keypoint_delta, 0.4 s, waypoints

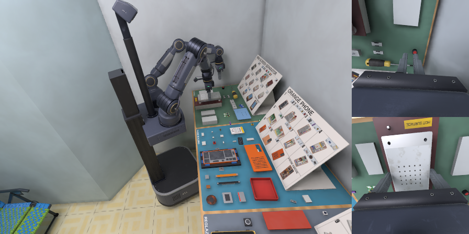R 130 683 1185, 0 100 0, 4 0 100, 92. L 255 644 1386, 0 100 0, 4 0 100, 14. Base. Camera 766, -11 57 81, 98 19 0

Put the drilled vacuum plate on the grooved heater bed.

R500497501500500509499500489 L500500500 B500500500
